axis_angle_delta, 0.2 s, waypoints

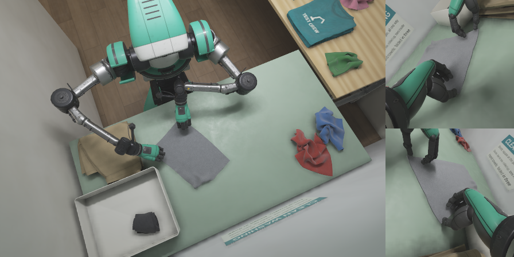R 512 -176 28, 0 4 -100, 36 93 4, 31, tips 15 24 125, 21 69 126, 4 69 125, -13 70 122, -28 72 109. L 391 -6 28, 4 -1 -100, -98 19 -4, 30, tips 15 -24 124, 21 -69 125, 4 -69 125, -13 -70 122, -27 -72 109. Base. Camera 791 -33 1206, -28 6 -96, 29 96 -2

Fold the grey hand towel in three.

right position: 0.0 0.1 -1.1; rotation: -0.57 -0.53 -0.63 0.1; gripper: 2.7; thumb: 0.0 0.3 -0.1; index: -0.1 -0.3 -0.1; middle: 0.0 -0.1 0.0; ring: 0.0 -0.4 0.0; little: 0.0 -0.4 0.0
left position: 0.0 0.0 -1.1; rotation: -0.99 -0.01 0.13 0.1; gripper: 2.6; thumb: 0.0 -0.3 0.0; index: 0.0 0.1 0.0; middle: 0.0 0.1 0.0; ring: 0.0 0.2 0.0; little: 0.0 0.2 0.0
base: 0.0 0.0 0.0
